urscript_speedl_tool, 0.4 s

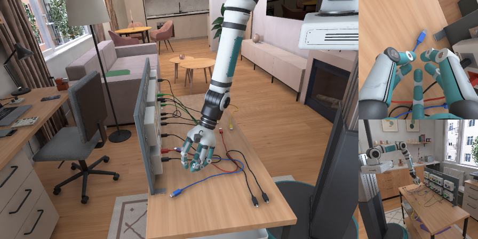R -4 524 602, -42 84 -33, -31 21 93, 25, tips 0 -20 147, 19 -6 146, 12 16 146, -12 16 146, -20 -6 146. Base. Camera 1410, -4 48 87, 100 9 0

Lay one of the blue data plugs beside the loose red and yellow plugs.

speedl(in_tool([-0.025, 0.003, 0.060, 0.01, 0.20, -0.15]), a=5)
rq_move(215)
set_thumb([0.000, 0.000, 0.000])
set_index([0.000, 0.000, 0.000])
set_middle([0.000, 0.000, 0.000])
set_ring([0.000, 0.000, 0.000])
set_little([0.000, 0.000, 0.000])
set_base([0.000, 0.000, 0.000])
